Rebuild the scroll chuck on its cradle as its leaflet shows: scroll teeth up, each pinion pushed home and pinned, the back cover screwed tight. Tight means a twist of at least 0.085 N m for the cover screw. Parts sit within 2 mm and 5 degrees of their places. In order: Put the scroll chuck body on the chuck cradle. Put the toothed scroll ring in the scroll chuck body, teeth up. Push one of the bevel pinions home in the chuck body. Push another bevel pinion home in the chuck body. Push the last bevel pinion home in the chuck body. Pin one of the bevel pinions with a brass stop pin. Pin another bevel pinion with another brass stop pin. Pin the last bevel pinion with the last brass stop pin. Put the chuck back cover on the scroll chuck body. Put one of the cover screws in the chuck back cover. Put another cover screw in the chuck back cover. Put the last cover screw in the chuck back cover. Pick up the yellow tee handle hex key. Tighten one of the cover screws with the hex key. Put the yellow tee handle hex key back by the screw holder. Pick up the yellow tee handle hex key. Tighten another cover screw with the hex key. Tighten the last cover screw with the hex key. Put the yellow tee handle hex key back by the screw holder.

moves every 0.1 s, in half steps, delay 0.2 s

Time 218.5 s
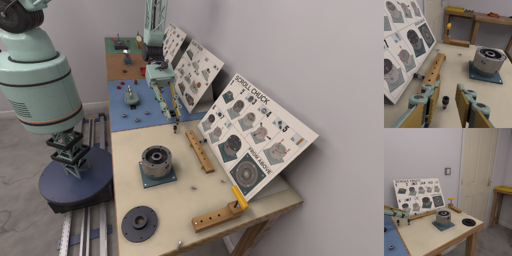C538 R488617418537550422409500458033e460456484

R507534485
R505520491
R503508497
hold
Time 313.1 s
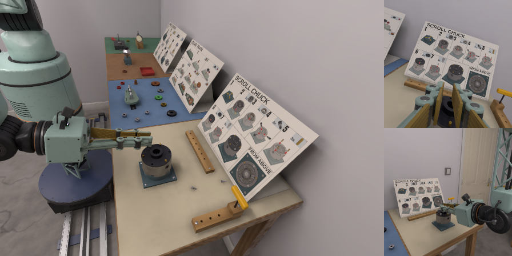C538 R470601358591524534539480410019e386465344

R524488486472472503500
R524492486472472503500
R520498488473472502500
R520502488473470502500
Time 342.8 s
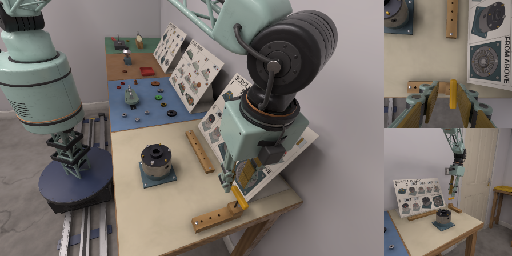C538 R537599321505599511596493527039e443483381

R510516500492494501500
hold
hold
R499500502500500500500
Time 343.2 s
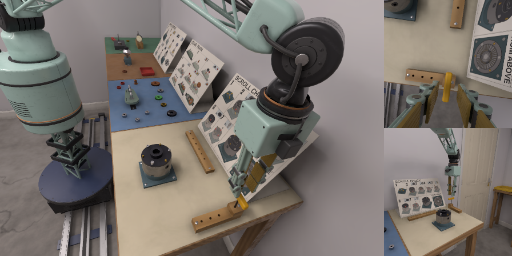C538 R542602320500600501593500536039e448488385

hold
hold
R500508500
R500518500
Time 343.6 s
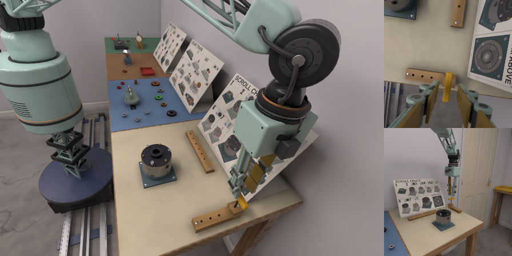C538 R542602320500600500593500536039e448487385

R500534500
R500542500500502500500
R501542498
R500536497
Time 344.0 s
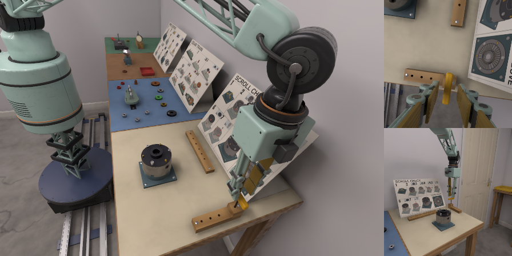C538 R542605320500600500593500536039e449489385

R498524499
R500512500
R502504501
hold
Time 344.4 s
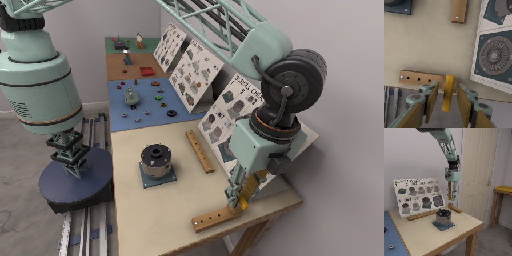C538 R542613319500600500594500535039e450493384

hold
hold
R500500500500500500473
hold
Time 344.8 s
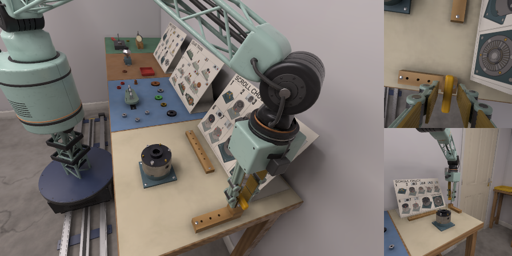C538 R542613320500600500594500535039e450493384

hold
hold
hold
hold
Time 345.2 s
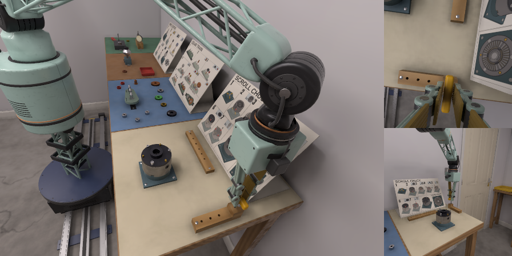C538 R542613320500600500594500535015e450493384

hold
R498500499500500500496
hold
hold
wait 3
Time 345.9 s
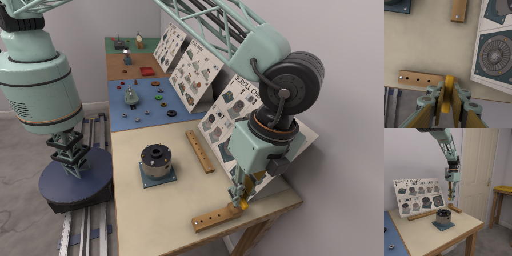C538 R542613319500600500594500535014e450492384

R500494500
R500486500
R500472500
R500464500500498500500
R500462500499484502500
R499466502499466502500
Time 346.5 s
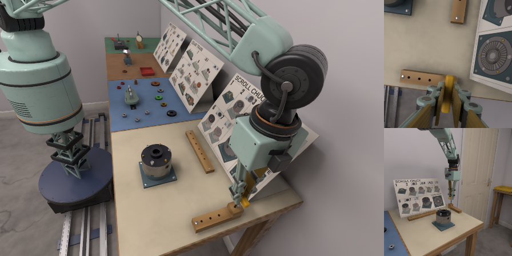C538 R542610319500600500594500535014e449491384

R493468505500444500500
R488468508500428500500
R482472513502420501500
R477478520500418503500
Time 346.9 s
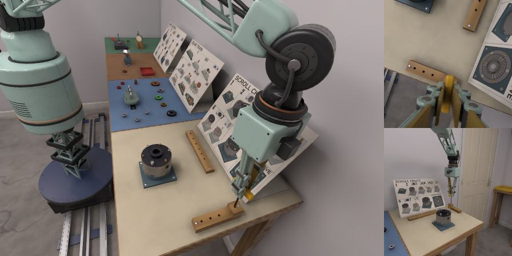C538 R541603320500600500579500561014e448486385

R466480527502418501500
R454484535502418501500
R445484540502418501500
R441484545500416503500
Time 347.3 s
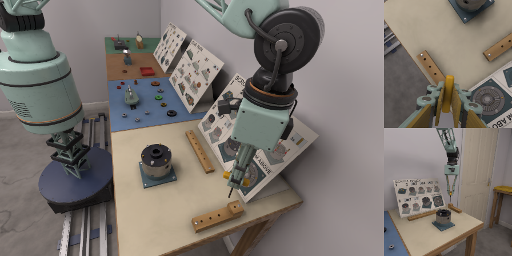C538 R535598325501600500531500595014e445476388

R438482545500416503500
R437484547502418504500
R437484547502418504500
R438484548502418504500
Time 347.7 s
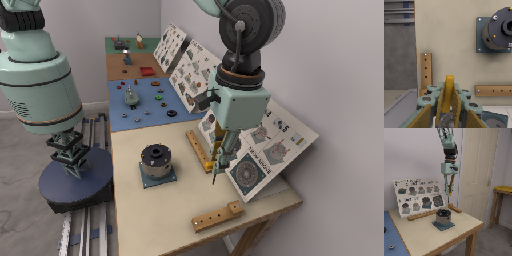C538 R523595334501600499472502596014e437458394

R438482548502418504500
R438484548502418504500
R438484548502416504500
R440486547502418504500
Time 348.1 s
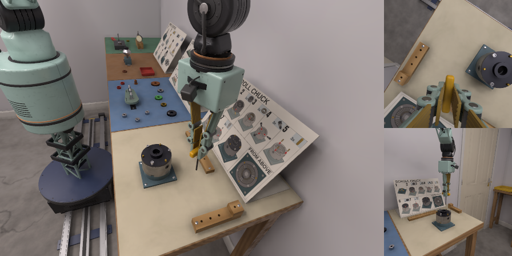C538 R510592344501600499423502564014e429443400

R441486545502418504500
R443488542502418504500
R453492537502416504500
R463496530502416504500
